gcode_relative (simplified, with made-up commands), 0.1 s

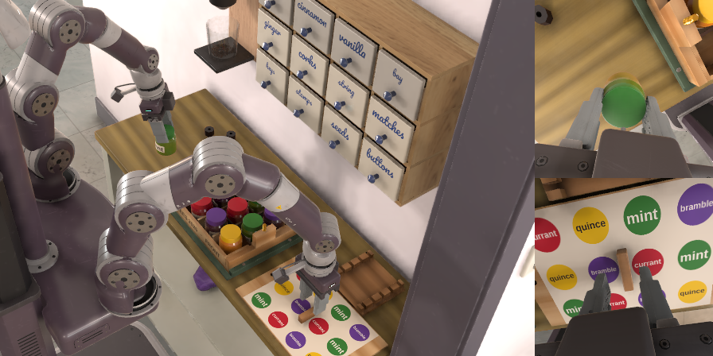R 391 -388 58, 1 1 -100, 0 -100 -1, 36. L 377 212 119, 14 -12 -98, -70 -71 -2, 47. Base. Camera -298 -1073 1357, 45 56 -70, 81 -59 4

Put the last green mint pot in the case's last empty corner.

T2 G91 G1 X-8.1 Y-21.2 Z1.1 A-0.2 B0.0 C-0.2 S36.6
